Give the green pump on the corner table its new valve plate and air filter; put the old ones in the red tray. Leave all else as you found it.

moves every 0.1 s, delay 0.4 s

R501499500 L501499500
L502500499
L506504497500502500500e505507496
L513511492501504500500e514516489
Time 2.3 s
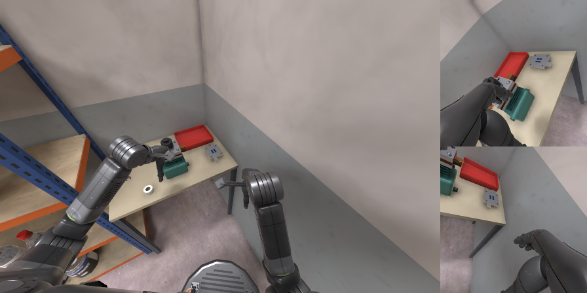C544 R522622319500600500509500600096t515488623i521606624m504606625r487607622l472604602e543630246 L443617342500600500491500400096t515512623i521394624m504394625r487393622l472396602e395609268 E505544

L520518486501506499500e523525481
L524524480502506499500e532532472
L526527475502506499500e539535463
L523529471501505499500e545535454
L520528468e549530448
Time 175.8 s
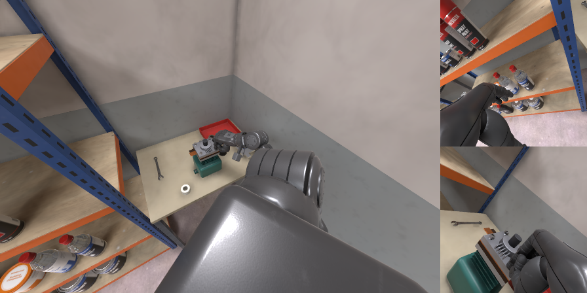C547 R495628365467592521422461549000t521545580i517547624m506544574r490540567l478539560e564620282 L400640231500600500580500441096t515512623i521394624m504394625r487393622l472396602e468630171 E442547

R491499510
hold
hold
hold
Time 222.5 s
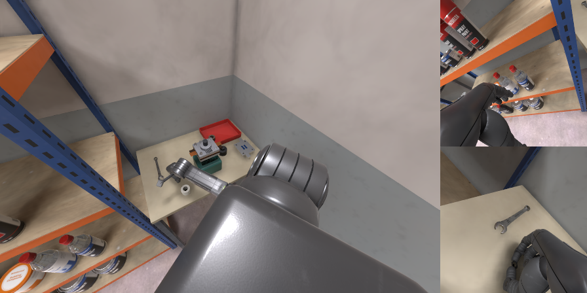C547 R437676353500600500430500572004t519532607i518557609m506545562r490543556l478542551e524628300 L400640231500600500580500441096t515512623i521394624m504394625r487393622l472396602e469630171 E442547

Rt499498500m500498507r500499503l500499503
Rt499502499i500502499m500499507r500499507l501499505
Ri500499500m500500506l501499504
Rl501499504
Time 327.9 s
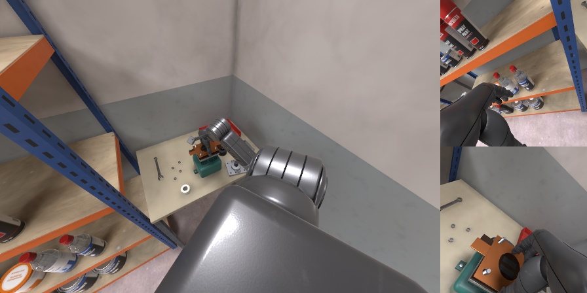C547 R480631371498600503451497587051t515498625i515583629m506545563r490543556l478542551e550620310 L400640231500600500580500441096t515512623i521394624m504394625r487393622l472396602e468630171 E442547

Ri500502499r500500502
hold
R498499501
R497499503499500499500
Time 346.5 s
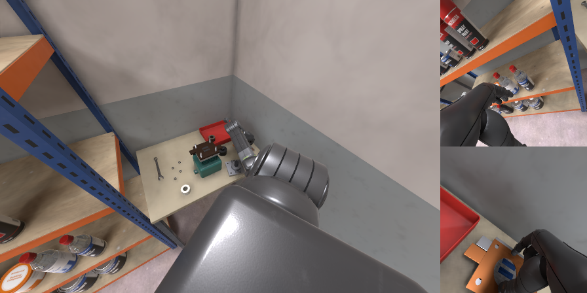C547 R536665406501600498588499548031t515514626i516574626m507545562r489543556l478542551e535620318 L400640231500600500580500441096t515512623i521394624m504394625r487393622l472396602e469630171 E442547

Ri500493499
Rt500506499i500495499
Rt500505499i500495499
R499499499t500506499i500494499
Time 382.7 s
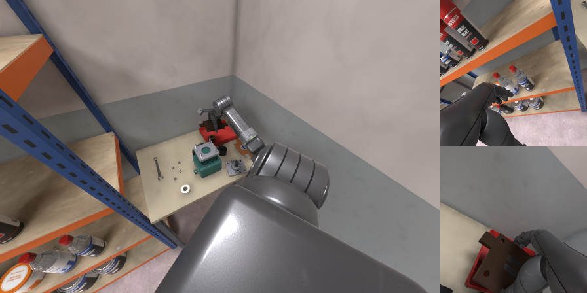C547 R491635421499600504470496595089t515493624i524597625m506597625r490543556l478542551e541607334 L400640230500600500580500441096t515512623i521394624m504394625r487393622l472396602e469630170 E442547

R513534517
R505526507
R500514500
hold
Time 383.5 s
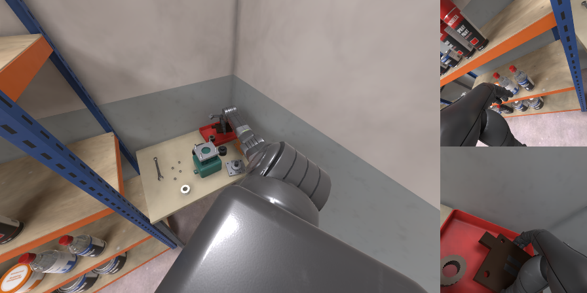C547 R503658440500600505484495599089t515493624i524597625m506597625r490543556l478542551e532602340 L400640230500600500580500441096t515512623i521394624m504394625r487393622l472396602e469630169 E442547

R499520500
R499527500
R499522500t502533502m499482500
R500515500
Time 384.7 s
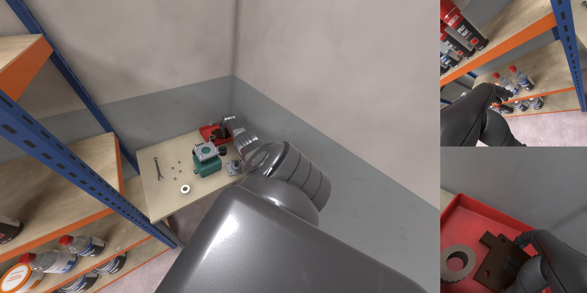C547 R503671441500600505484495599091t516493624i523598625m506598626r490543556l478542551e525600342 L400640230500600500580500441096t515512623i521394624m504394625r487393622l472396602e469630170 E442547

Rt500497499i500504500m500506500r500499501l500499501
Ri500505499m500506499r500500503l500500503
Ri500504499r500498506l500499504
Rr500499504l501498506
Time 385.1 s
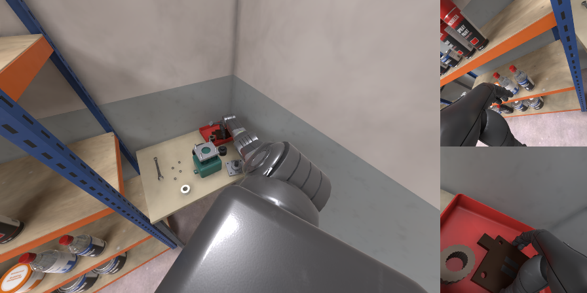C547 R503670441500600505484495599096t516490624i523601625m506601626r490543556l478542551e526601342 L400640230500600500580500441096t515512623i521394624m504394625r487393622l472396602e469630170 E442547

Rr500497504
Rr500498503l500499502
Rt499500500r500499503l500500502
hold
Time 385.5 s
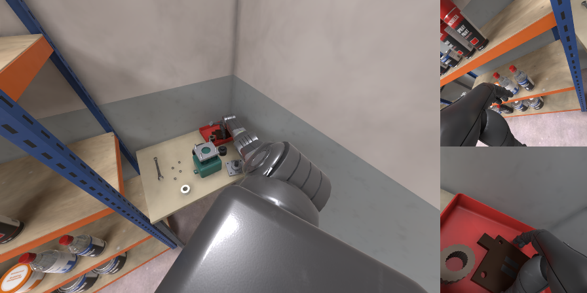C547 R503670441500600505484495599096t516488623i524606624m506606625r490541561l478541555e526601342 L400640230500600500580500441096t515512623i521394624m504394625r487393622l472396602e469630170 E442547

Rr500500502
Rr500501502
Rl501499501
hold
hold
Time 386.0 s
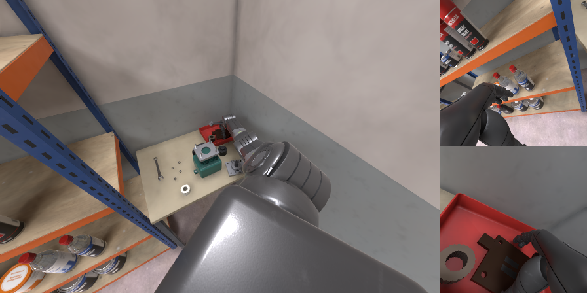C547 R503670441500600505484495599096t515488623i524606624m506606625r490540566l478540559e526601342 L400640230500600500580500441096t515512623i521394624m504394625r487393622l472396602e469630170 E442547

R500487499
R501475498
R508465492
R514465484500502500500
R516475482500509500500
R513487484500516500500
R510497486500520500500
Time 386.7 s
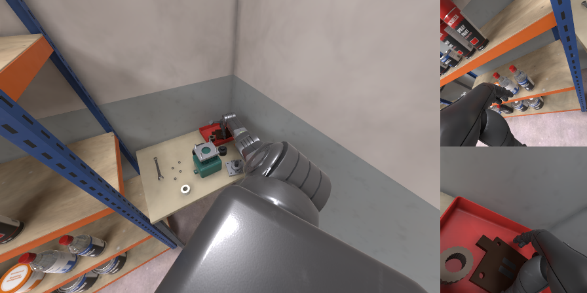C547 R504665440500600505484495599096t515488623i524606624m506606625r490540566l479539560e531603340 L400640230500600500580500441096t515512623i521394624m504394625r487393622l472396602e469630170 E442547

R511499486500521500500
R512501484500521500500
R515501483500521500500
R516501482500521500500
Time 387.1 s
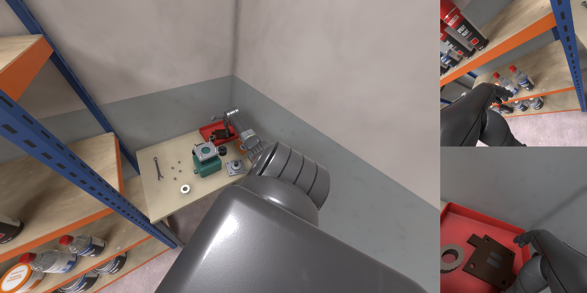C547 R510657434501600505501495600096t515488623i524606624m506606625r490540566l479539560e538608334 L400640230500600500580500441096t515512623i521394624m504394625r487393622l472396602e469630170 E442547

R517502481500521500500
R517503480500521500500
R517503479499521500500
R517503480499521499500e499506490
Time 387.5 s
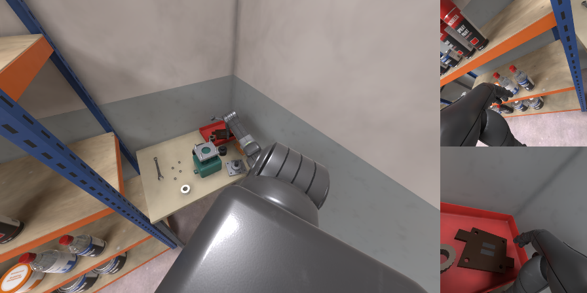C547 R515657428502600505525494597096t515488623i524606624m506606625r490540566l479539560e538613328 L400640230500600500580500441096t515512623i521394624m504394625r487393622l472396602e469630170 E442547

R516502481500521499500
R515502483500521499500
R514502484500521500500
R513502485500521500500
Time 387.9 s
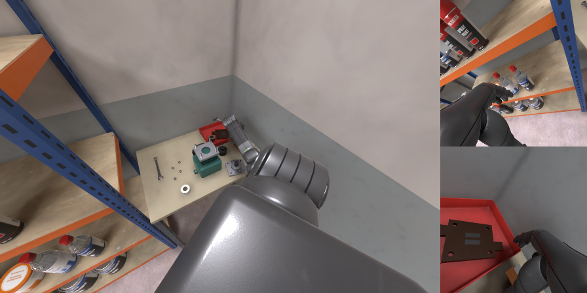C547 R522658421502600504551495586096t515488623i524606624m506606625r490540566l479539560e537616323 L400640230500600500580500441096t515512623i521394624m504394625r487393622l472396602e469630170 E442547

R512502485500521500500
R512502485500518500500
R514504484500515500500
R513506485500509499500
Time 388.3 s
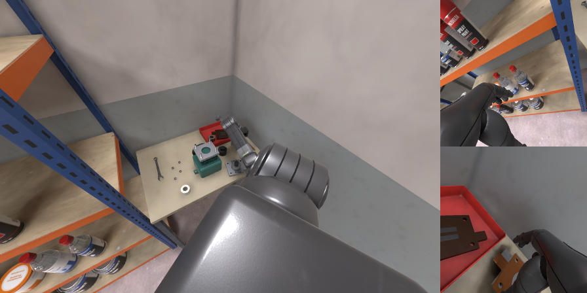C547 R528660414504600504573495568096t515488623i524606624m506606625r490540566l479539560e535619321 L400640230500600500580500441096t515512623i521394624m504394625r487393622l472396602e469630170 E442547

R511507487
R506505492
hold
hold
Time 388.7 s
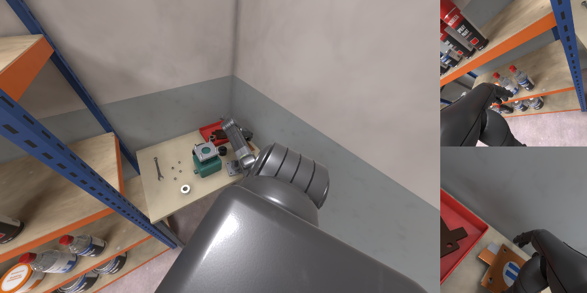C547 R534662408504600503587495548096t515488623i524606624m506606625r490540566l479539560e533620318 L400640230500600500580500441096t515512623i521394624m504394625r487393622l472396602e469630170 E442547

hold
R499507500499499500500
R500514500
R500517500
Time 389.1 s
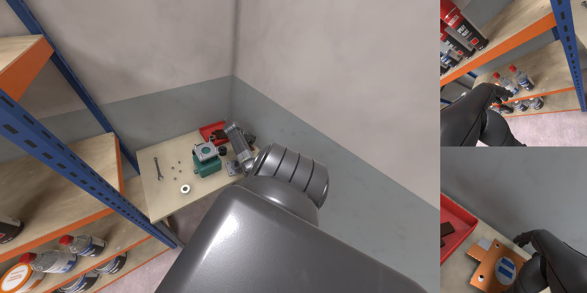C547 R536663406505600503588494548096t515488623i524606624m506606625r490540566l479539560e534621316 L400640230500600500580500441096t515512623i521394624m504394625r487393622l472396602e469630170 E442547

R499514500
R498508500
hold
hold
Rt501501500
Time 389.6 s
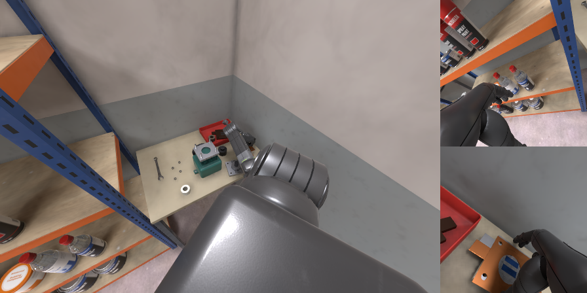C547 R536669406505600502587495549096t515487623i524606624m506606625r490540566l479539560e534621316 L400640230500600500580500441096t515512623i521394624m504394625r487393622l472396602e469630170 E442547

hold
hold
hold
hold
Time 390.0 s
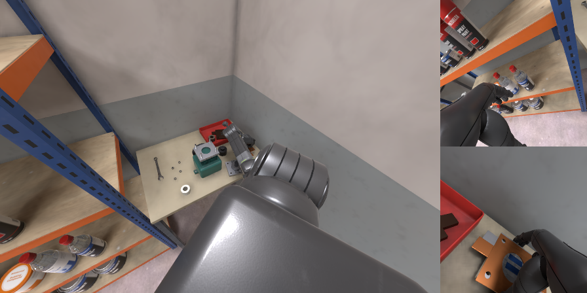C547 R536670406505600502587495549096t515487623i524606624m506606625r490540566l479539560e534621316 L400640230500600500580500441096t515512623i521394624m504394625r487393622l472396602e469630170 E442547

hold
Rt500504501i500491501m501494500
hold
Ri500497501m500494500
Rm500499501
Rt500514504i500491502m500494501r500500498l500500499
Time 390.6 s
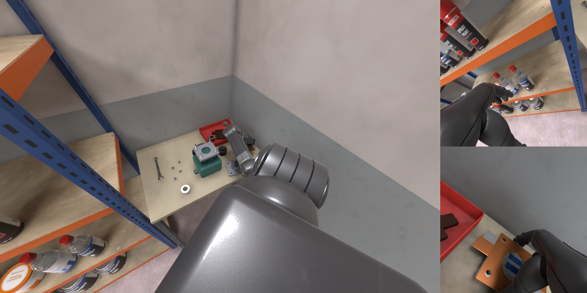C547 R536670406505600502587495549096t515488623i524603625m506603625r490540566l479539560e534621316 L400640230500600500580500441096t515512623i521394624m504394625r487393622l472396602e469630170 E442547

Rt500526505i499483502m500488500r500500497l500500497
Rt501536504i499478502m500482499l501500497
Rr500500497
R499500499500500500500i499480502m500483500r500500497l501501497
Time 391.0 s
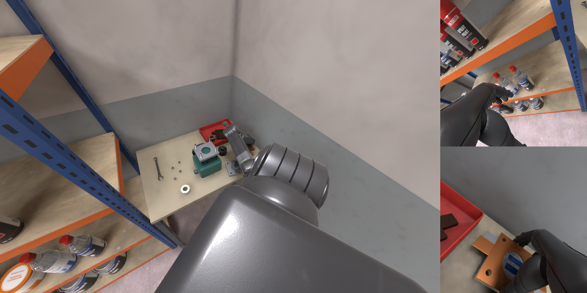C547 R536670406505600502587495549096t515490623i524602625m506601625r490540566l479539560e534621316 L400640230500600500580500441096t515512623i521394624m504394625r487393622l472396602e469630170 E442547

hold
R499498499r500500497l500500498
R499497500i498479502r500500497l500500498
R499494500
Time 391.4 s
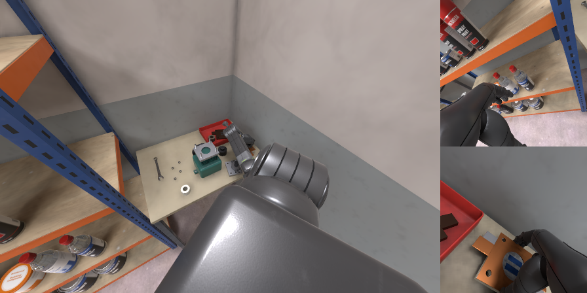C547 R536670406504600502587495549090t515495625i524599625m507599625r490540562l479539556e534621316 L400640230500600500580500441096t515512623i521394624m504394625r487393622l472396602e469630170 E442547

R499491500r500501497l500501498
R499487500
R499484500
R500485500r500501499l500501499
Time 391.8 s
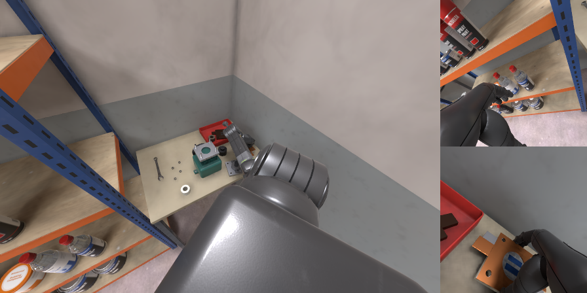C547 R536670406504600502587495549090t515495625i524599625m507599625r490540559l479540553e534621316 L400640230500600500580500441096t515512623i521394624m504394625r487393622l472396602e469630170 E442547

R500489500
hold
R499496500t501531502r499501499l500501499
hold
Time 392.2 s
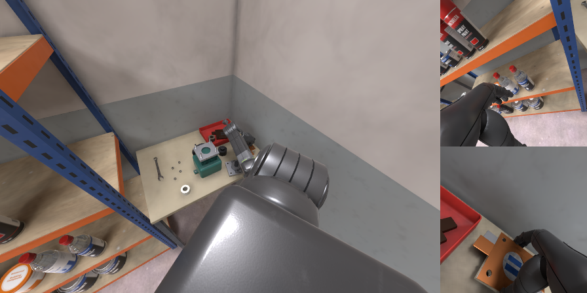C547 R536665406504600502587495549090t515495625i524599625m507599626r490541557l478541552e534621316 L400640230500600500580500441096t515512623i521394624m504394625r487393622l472396602e469630170 E442547

R499495500
R499485500
R499471500e505496505
R497455499e506495508
R494446497500499500500e505494510
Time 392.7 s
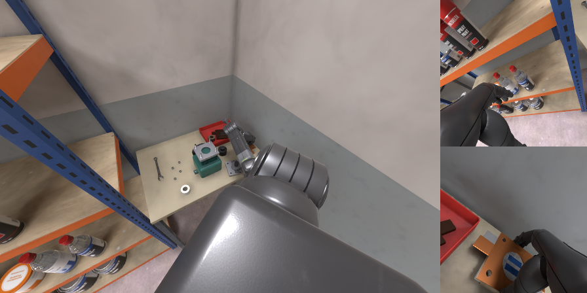C547 R536664406504600502587495549090t515494625i524599625m507599626r490542556l478542551e534621316 L400640230500600500580500441096t515512623i521394624m504394625r487393622l472396602e469630170 E442547

R487448492499497500500e502496507
R481456488499493500500
R478469487499487500500
R479479487500482499500
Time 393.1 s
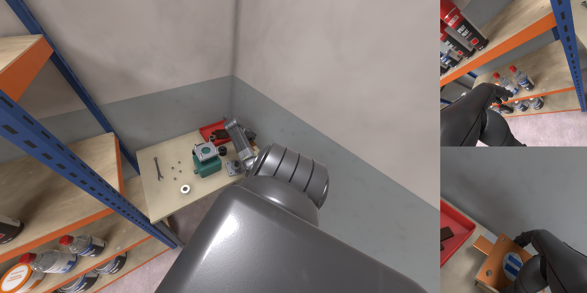C547 R536653406505600502587495549090t515494625i524599625m507599626r489542556l478542551e536620318 L400640230500600500580500441096t515512623i521394624m504394625r487393622l472396602e469630170 E442547

R479484487500479499500
R479485487500478499500
R477485486499478500500
R475486485499478500500t501530503m499483500r500501500
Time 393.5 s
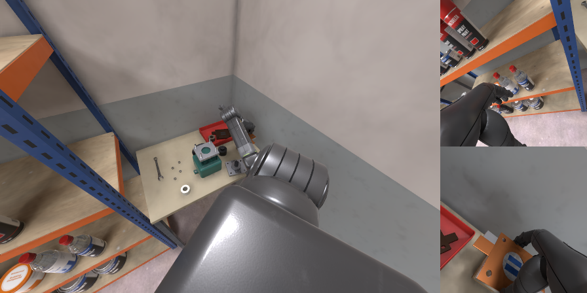C547 R528637401504600502579495561090t515494625i524599625m507599626r489542556l478542551e538620318 L400640230500600500580500441096t515512623i521394624m504394625r487393622l472396602e469630170 E442547

R472486484500479500500e510500494
R472487483500479500500
R472487483500479500500
R472487483499478500500
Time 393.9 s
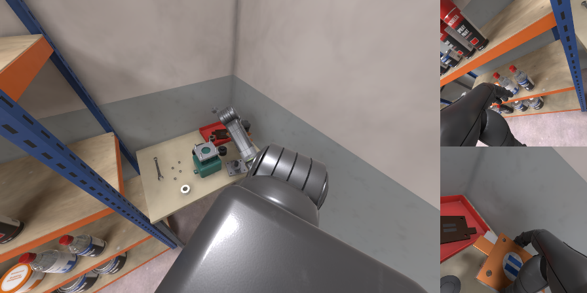C547 R520633396504600503557495582090t515494625i524599625m506599626r490542556l478542551e541621314 L400640230500600500580500441096t515512623i521394624m504394625r487393622l472396602e469630170 E442547

R472487483499478499500
R472486483500478499500
R471486483500479500500
R472486483500479500500
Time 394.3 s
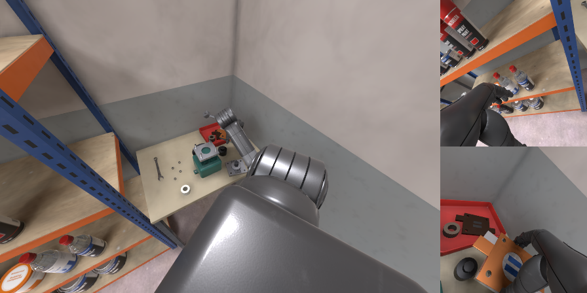C547 R511629391504600504536495593091t515493625i523598625m506598626r490543556l478542551e544621312 L400640230500600500580500441096t515512623i521394624m504394625r487393622l472396602e469630170 E442547

R472487483499478500500
R474488484499478500500e506495506
R475489485500479500500
R477490486500479500500
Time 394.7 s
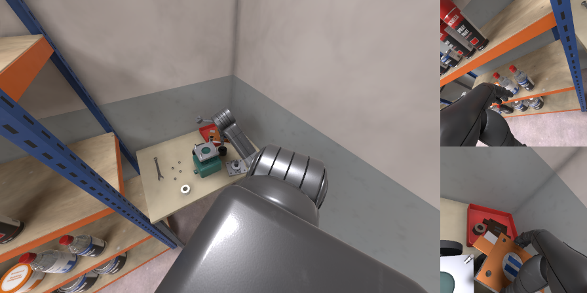C547 R500625384503600505507495600091t516493625i523598625m506598626r490543556l478542551e546620313 L400640230500600500580500441096t515512623i521394624m504394625r487393622l472396602e469630170 E442547

R479492488500479500500t500531503m500485499
R480493488499479500500
R478497487500484500500
R476502485500489500500
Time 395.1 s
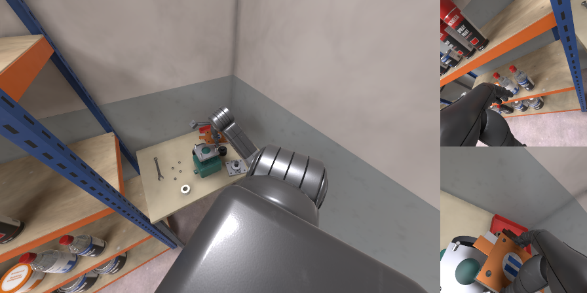C547 R490621378502600505475495597091t516493625i523598625m506598626r490543556l478542551e547619315 L400640230500600500580500441096t515512623i521394624m504394625r487393622l472396602e469630170 E442547

R481510488500494500500
R491515494
R498513499
hold
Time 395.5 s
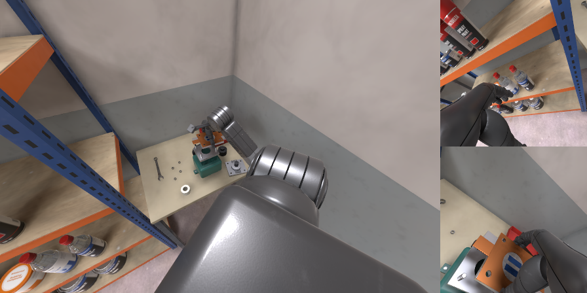C547 R483620373501600506455496589090t515493625i523598625m506598626r490543556l478542551e547618316 L400640230500600500580500441096t515512623i521394624m504394625r487393622l472396602e469630170 E442547

hold
hold
Rt499531503
R499499499
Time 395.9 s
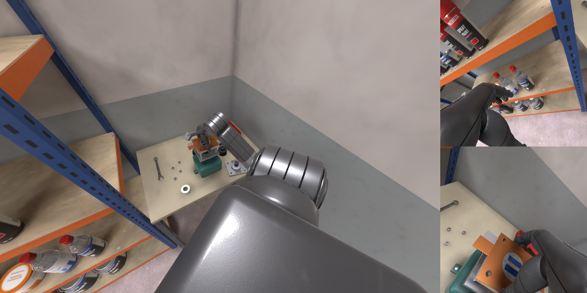C547 R479625371501600505452496588090t515493625i523598625m506598626r490543556l478542551e548619314 L400640230500600500580500441096t515512623i521394624m504394625r487393622l472396602e469630170 E442547

R499501498
R500503498501500499500
R500504498
R499503499
R499504499
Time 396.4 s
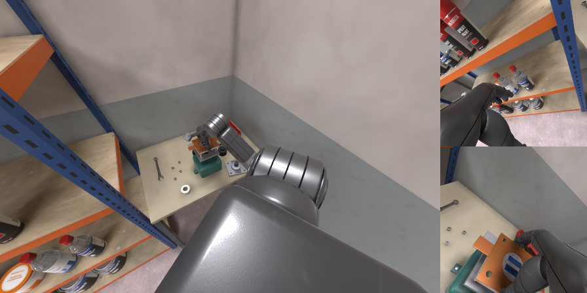C547 R479626371501600505452496588090t515493625i523598625m506598626r490543556l478542551e548619313 L400640230500600500580500441096t515512623i521394624m504394625r487393622l472396602e469630170 E442547

R499504500
R499505500
R499504500
R499504499
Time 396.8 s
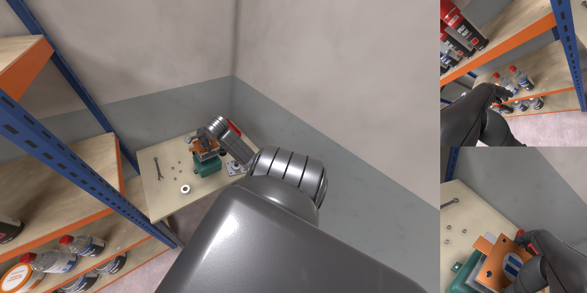C547 R480628371502600506452495587090t514493625i523598625m506598626r490543556l478542551e549620312 L400640230500600500580500441096t515512623i521394624m504394625r487393622l472396602e469630170 E442547

R499504499
R499504499t501530503
R499503500
R499503500
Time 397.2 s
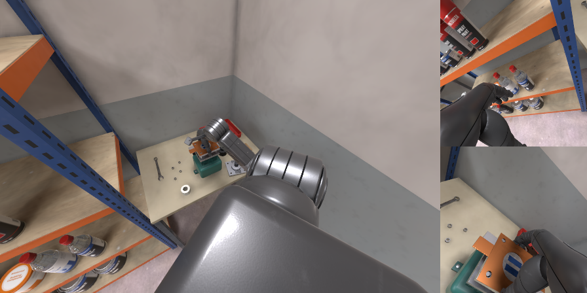C547 R480631371502600506452495587090t514493625i523598625m506598626r490543556l478542551e549620311 L400640230500600500580500441096t515512623i521394624m504394625r487393622l472396602e469630170 E442547

R499503499
R499504499
R499504499
R499504499
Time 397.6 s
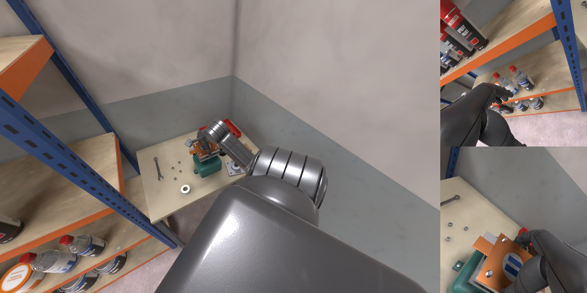C547 R480633371502600506452495587090t514493625i524598625m506598626r490543556l478542551e550621309 L400640230500600500580500441096t515512623i521394624m504394625r487393622l472396602e469630170 E442547

R499504499
R499504500
R499503500t502529503i498480502
R499501499
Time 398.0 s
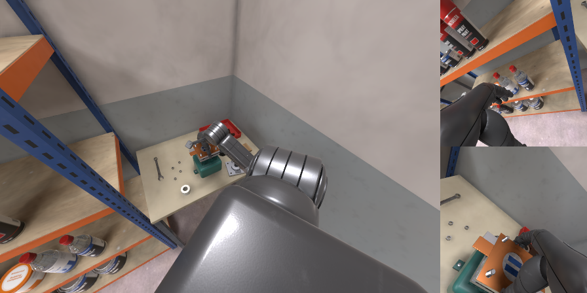C547 R480635371502600506452495587090t514493625i524598625m506598626r490543556l478542551e550621308 L400640230500600500580500441096t515512623i521394624m504394625r487393622l472396602e469630170 E442547

hold
hold
R499498500
hold
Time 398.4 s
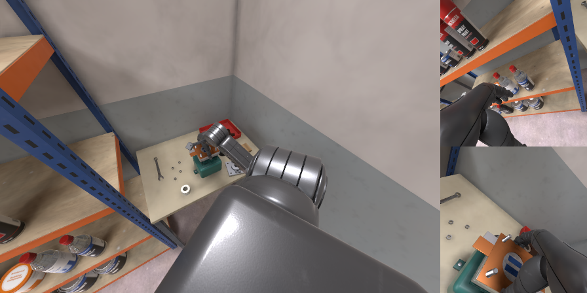C547 R479636371501600507452495587090t515493625i523598625m506598626r490543556l478542551e550621308 L400640230500600500580500441096t515512623i521394624m504394625r487393622l472396602e469630170 E442547

hold
hold
hold
hold
R499500499t500515502i500490501m500492500
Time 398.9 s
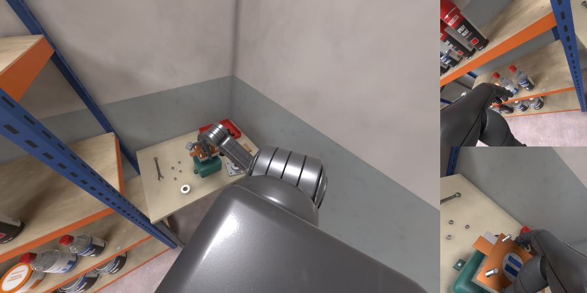C547 R480636371502600506452495587090t515493625i523598625m506598626r490543556l478542551e550621308 L400640230500600500580500441096t515512623i521394624m504394625r487393622l472396602e469630170 E442547

Rt499500500i500499500m500500501
Rt500499500i500501500m500501500
Rt500499500i500502501m500502500
Rt500499500m500502500
Rt500499500i500501500m500502500
Rt500498500i500503499m500505500r500498503l500498503
Rt501498499i500504498r500497504l500499503
